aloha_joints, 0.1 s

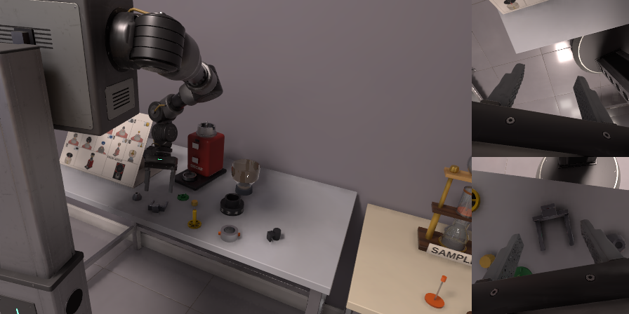R joints 68 4 -118 71 -70 14 150, 362 -110 69, -49 -8 -87, -16 99 0, 77. L joints 112 52 -117 132 -74 3 -53, 400 332 346, 0 0 -100, -65 -76 0, 66. Torso joints 908. Base. Camera -619 -575 703, 89 17 -42, 22 -97 6
[1.948, 0.907, -2.048, 2.300, -1.285, 0.057, -0.932, 0.60, 1.190, 0.065, -2.066, 1.248, -1.226, 0.251, 2.623, 0.70, 0.908, 0.000, 0.000, 0.000]

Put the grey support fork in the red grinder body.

[1.949, 0.906, -2.048, 2.301, -1.285, 0.057, -0.931, 0.60, 1.148, 0.062, -2.079, 1.226, -1.202, 0.224, 2.614, 0.70, 0.908, 0.000, 0.000, 0.000]
